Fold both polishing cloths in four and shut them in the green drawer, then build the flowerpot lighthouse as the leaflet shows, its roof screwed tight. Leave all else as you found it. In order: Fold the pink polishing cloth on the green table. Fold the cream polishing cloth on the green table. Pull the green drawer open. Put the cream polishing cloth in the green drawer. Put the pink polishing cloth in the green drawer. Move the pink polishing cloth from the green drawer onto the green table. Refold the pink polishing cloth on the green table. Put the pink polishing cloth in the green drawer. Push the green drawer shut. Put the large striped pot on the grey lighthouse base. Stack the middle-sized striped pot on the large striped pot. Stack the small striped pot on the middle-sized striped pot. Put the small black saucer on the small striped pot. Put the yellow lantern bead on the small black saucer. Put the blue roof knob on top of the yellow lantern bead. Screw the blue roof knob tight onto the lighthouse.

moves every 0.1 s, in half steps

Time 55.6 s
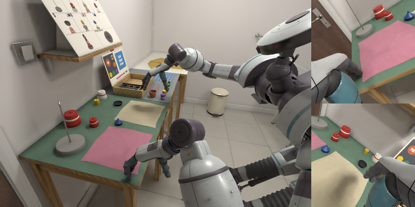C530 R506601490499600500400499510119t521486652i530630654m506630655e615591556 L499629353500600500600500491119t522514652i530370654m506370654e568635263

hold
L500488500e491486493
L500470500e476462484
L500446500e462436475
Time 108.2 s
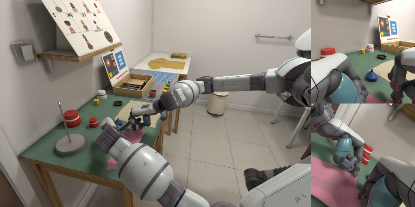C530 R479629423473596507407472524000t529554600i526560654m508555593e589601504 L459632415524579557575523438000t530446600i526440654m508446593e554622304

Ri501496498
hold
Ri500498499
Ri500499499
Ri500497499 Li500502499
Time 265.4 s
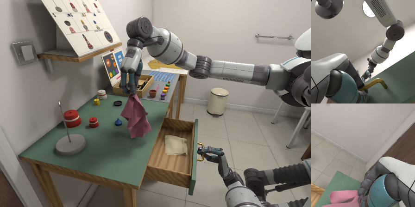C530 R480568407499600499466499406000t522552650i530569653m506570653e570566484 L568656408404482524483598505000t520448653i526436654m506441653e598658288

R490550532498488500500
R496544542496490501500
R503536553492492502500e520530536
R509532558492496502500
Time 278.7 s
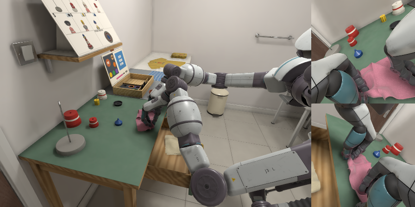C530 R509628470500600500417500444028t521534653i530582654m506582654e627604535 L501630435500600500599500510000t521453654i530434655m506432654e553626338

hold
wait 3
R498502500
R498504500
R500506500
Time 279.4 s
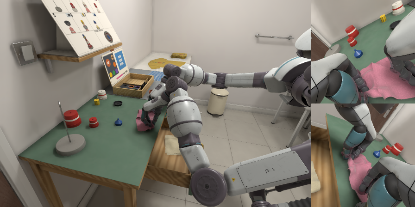C530 R509628470500600500417500444028t521534653i530582654m506582654e627604535 L501630435500600500599500510000t521453654i530434655m506432654e553626338

R500508500
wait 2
Ri500501501
Rm500501501
Ri500502501
Rm500502501
Rt500503500i500498500m500498500
R500506500t500506500i500495500m500495500
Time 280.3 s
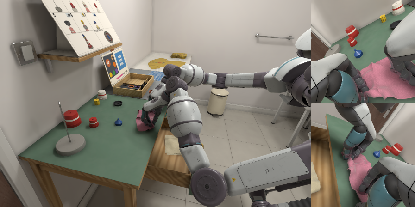C530 R509628470499600500417499444027t521534653i530581655m506582655e627605535 L501630435500600500599500510000t521453654i530434655m506432654e553626338

Ri500494500
Rt500505500i500494500m500495500
Rt500505500i500494500m500495500
Ri500494500m500495500
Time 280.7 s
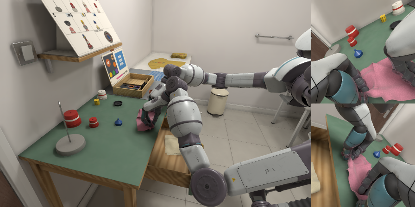C530 R509628469499600499417499444014t521541653i530576655m506575655e627605535 L501630435500600500599500510000t521453654i530434655m506432654e553626338

Rt500505500i500493500m500495500
Rt500505500i500492499m500495500
Rt500505500i500496499m500495500
Rt500505500i500498499m500494500
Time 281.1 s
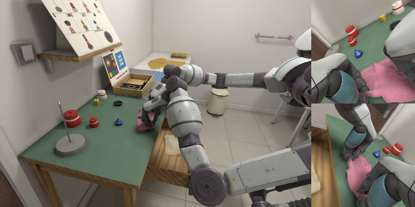C530 R509628469499600499417499444003t522546654i530569655m506570655e627605535 L501630435500600500599500510000t521453654i530434655m506432654e553626338

R500506502t500505500m500494500
Rt500506500m500494500
Rt499506499m500494499
Rt499504499i500498500m500498499
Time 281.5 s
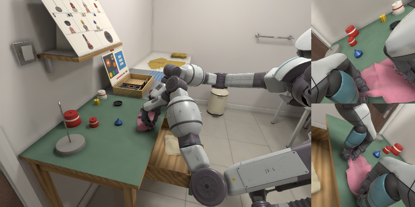C530 R509628469499600500417499444000t522550654i530570655m506565656e627605535 L501630435500600500599500510000t521453654i530434655m506432654e553626338

Rt500508497i500494498m500497498
Rt500512495i499491497m501495497
Rt500514495i499490496
Ri499491497
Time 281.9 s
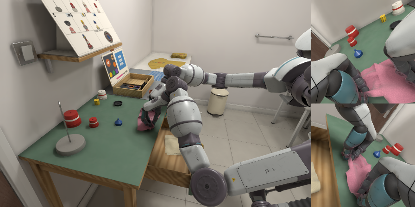C530 R509628469500600500417499444000t522551653i530569655m506564655e627605535 L501630435500600500599500510000t521453654i530434655m506432654e553626338

hold
hold
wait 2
R499498502 L498494500
R497488505 L497484503
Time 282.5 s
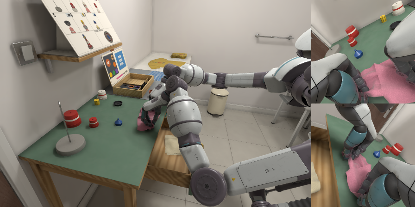C530 R509628470500600500417500444000t522551653i530568655m506564655e627604535 L500629435500600500599500511000t521453654i530434655m506432654e553626338

R496478507 L495476505
R494472508 L494470508e488478509
R490460511 L490458511e474452503
R486450516 L485450514e469442506
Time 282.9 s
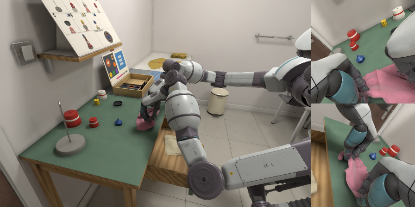C530 R507620472500600500417500444000t522551653i529568655m506564655e625602535 L499621437500600500599500511000t521453654i530434655m506432654e549620340

R481446521502500500500 L482448517e470442512
R479452522 L479452524e469434510
R472454526 L472452526e466418505
R467456531 L468454527e471422509
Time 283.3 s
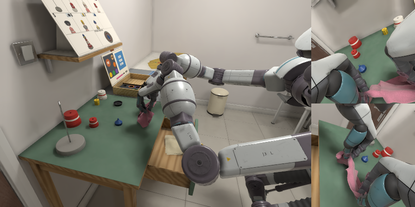C530 R502610477500600500417500444000t522551653i529568655m506564655e620596534 L493611442500600499599500511000t521453654i530434655m506432654e543605342

R463460532 L464460530e474424513
R461462533 L461464533e476418512
R459466535 L458464531e478412512
R461464535 L460464531e483412513
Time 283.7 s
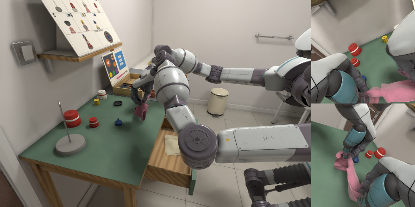C530 R493602484501600500417501444000t522551653i529568655m506564655e613591531 L485603449500600499599500511000t521453654i530434655m506432654e537588345

R466470529 L466468527e488424511
R471474524 L472474521e492440510
R483486515 L485486512e497466503
R495496505
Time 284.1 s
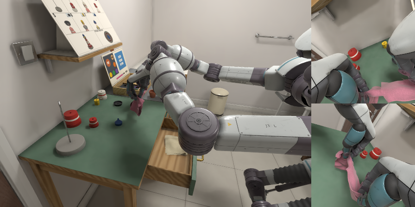C530 R488598489501600500417501444000t522551653i529568655m506564655e609588529 L480599453500600500599500511000t521453654i530434655m506432654e536574348

hold
hold
hold
hold
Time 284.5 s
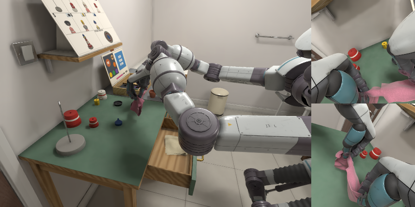C530 R489598489500600500417500444000t522551653i529568655m506564655e609587529 L480599453500600500599500510000t521453654i530434655m506432654e536574348

hold
hold
hold
hold
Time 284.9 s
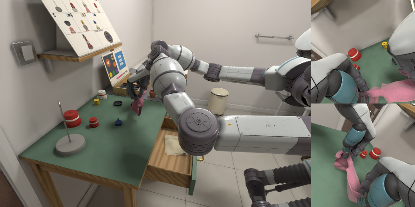C530 R489598489500600500417500444000t522551653i529568655m506564655e609587529 L480599453500600500599500510000t521453654i530434655m506432654e536574348

hold
hold
hold
hold
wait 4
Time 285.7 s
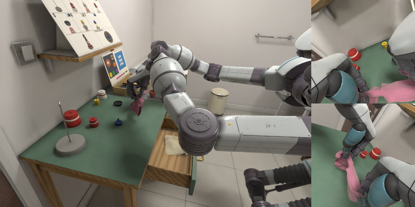C530 R489598489500600500417500444000t522551653i529568655m506564655e609587529 L480599453500600500599500510000t521453654i530434655m506432654e536574348

R500500502494508500500 L500500500500502500500
R500498502490518501500 L500498500500504500500
R501498504486526502500 L500498500500506500500
R501498504482530501500 L500498500500506500500
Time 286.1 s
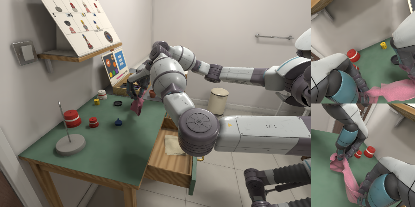C530 R489597489499600492410496457000t522551653i529568655m506564655e611589531 L480599452500600500600500507000t521453654i530434655m506432654e536574347

R501500504480532501500 L500500500500508500500
R501500506480532501500 L500500500500510500500
R503500505480532501500 L500500500500510500500
R503498503480532503500 L500498500500510500500
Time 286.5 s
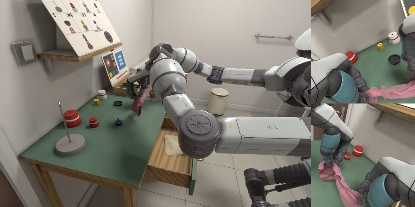C530 R489597489495597477402491481000t522551653i529568655m506564655e617593533 L480599453500600500600500500000t521453654i530434655m506432654e535575345

R503498503482532503500 L500498500500512500500
R503500503482532501500e526508514 L500498500502512500500
R502498501480532501500 L500500498502512500500
R503498503480534501500 L500500498500512500500
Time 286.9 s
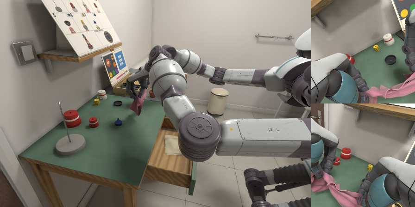C530 R489596489487593465401489506000t522551653i529568655m506564655e622596536 L480598452500600500600500491000t521453654i530434655m506432654e535575343

R503500505482534501500 L500500500500512500500
R503498503482532503500 L502498500500512500500
R502500501480532501500 L502498500500510500500
R503500503480532501500 L500498500500510500500
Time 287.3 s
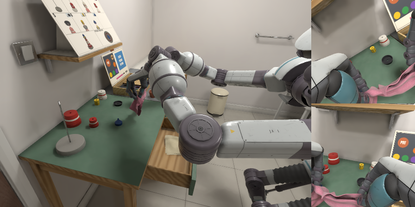C530 R489596490477587456406491532000t522551653i529568655m506564655e627599537 L480598452500600500599500483000t521453654i530434655m506432654e535576341

R503500503482532501500 L498500500500510500500
R503500503482532501500 L500500500502508500500
R504500501482532501500 L500500500502506500500
R504500501482532503500 L500500498500504500500
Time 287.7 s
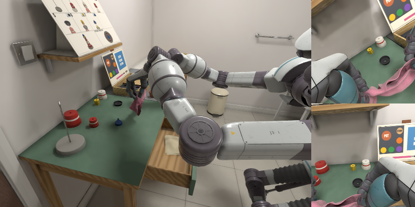C530 R490595490465580451416496554000t522551653i529568655m506564655e630603537 L480598452500600500597500478000t521453654i530434655m506432654e535576339

R502500500486526502500 L500500500500504500500
R502500500490516501500 L500500500500504500500
R500498500494508500500
hold
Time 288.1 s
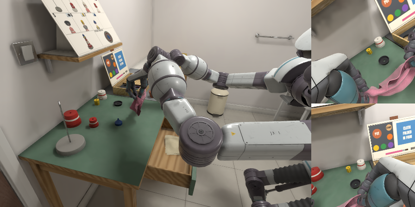C530 R490595490459576450422500563000t522551653i529568655m506564655e631605537 L480598452500600500597500475000t521453654i530434655m506432654e535576339

hold
hold
hold
hold
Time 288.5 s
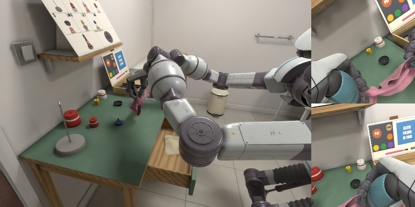C530 R490595490460576450422500563000t522551653i529568655m506564655e631605537 L480598452500600500597500476000t521453654i530434655m506432654e535576339

hold
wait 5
R518500497498498492500 L517498496e499496490
R538500494496494484500 L539498490e499498482
R558496491493488479500 L560496485e500504475
